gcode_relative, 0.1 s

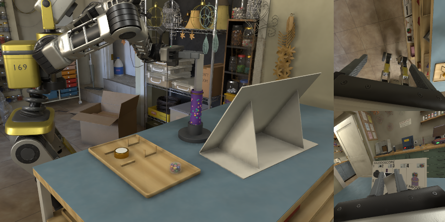R 534 -303 315, 73 -68 0, -68 -73 -1, 25. L 403 168 313, 0 0 -100, 0 -100 0, 110. Base. Camera 119 -1213 441, 30 90 -32, 95 -31 2

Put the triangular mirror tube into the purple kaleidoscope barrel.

T1 G91 G1 X0.0 Y0.0 Z-17.6 A0.0 B0.0 C0.0 S0.5
